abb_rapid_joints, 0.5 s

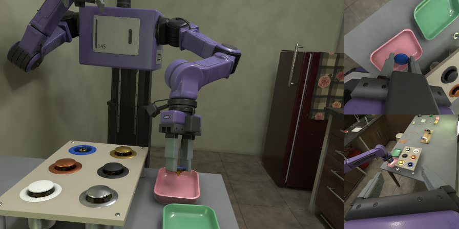R joints 56 8 146 140 -23 147 -23, 401 2 435, 69 52 -50, 60 -80 0, 94. L joints 62 49 110 74 -97 -78 101, 649 363 60, 35 7 -94, 76 -61 24, 37. Torso joints 778. Camera 1216 423 316, -96 -14 -23, -17 98 8
T_ROB_R: MoveAbsJ [56.3,8.0,146.5,139.6,-23.0,146.5,-23.2], vmax, fine, tool0;
T_ROB_R: g_MoveTo 94.0;
T_ROB_L: MoveAbsJ [62.2,49.4,109.6,73.9,-96.8,-78.2,101.1], vmax, fine, tool0;
T_ROB_L: g_MoveTo 36.6;
Set_torso [777.6];

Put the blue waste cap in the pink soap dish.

T_ROB_L: MoveAbsJ [61.4,49.1,109.1,73.1,-97.6,-76.3,99.8], vmax, fine, tool0;
T_ROB_L: g_MoveTo 27.6;
